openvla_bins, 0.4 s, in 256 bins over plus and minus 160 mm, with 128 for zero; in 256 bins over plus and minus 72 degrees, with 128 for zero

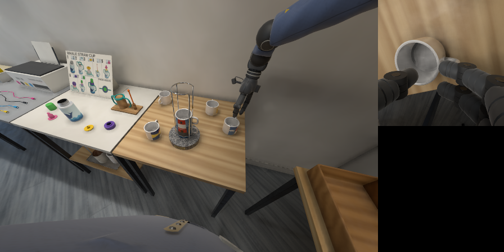R 267 -81 681, -11 79 60, 61 -42 67, 25, tips 0 -42 177, 15 6 175, -15 6 175. Camera 1330, 0 -70 -72

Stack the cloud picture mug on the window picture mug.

125 154 156 129 127 127 42 128 128 128 128 128 128 128 128 128
